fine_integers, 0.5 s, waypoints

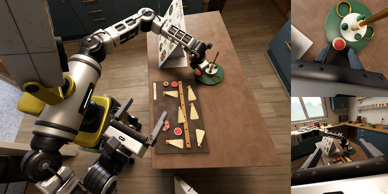R 332 -22 412, 32 94 -7, 94 -31 14, 110. L 533 394 68, 21 17 -96, 64 -77 0, 54. Base. Camera 412 -161 793, -21 41 -89, 97 19 -14
33188,-2237,41229,-14528,-12089,-15028,11000,53317,39448,6836,-28434,-10306,-3949,5367,0,0,0

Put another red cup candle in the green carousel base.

33152,-2223,41225,-14525,-12091,-15031,11000,45549,30007,8862,-30295,-6274,-4028,5867,0,0,-2
